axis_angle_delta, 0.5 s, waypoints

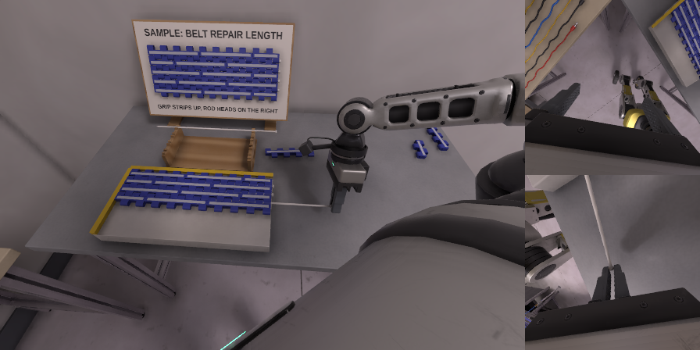R 239 -324 46, -31 22 -92, 75 -54 -38, 8. L 270 300 371, 0 0 -100, 0 -100 0, 110. Base. Head -32 51. Camera 105 -40 483, 54 -33 -78, -53 -85 0

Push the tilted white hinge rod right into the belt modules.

right position: 5.2 7.4 0.0; rotation: -0.58 -0.82 0.00 15.7; gripper: 0.7
left position: 0.0 0.0 0.0
base: 0.0 0.0 0.0
head: 0.1 0.0
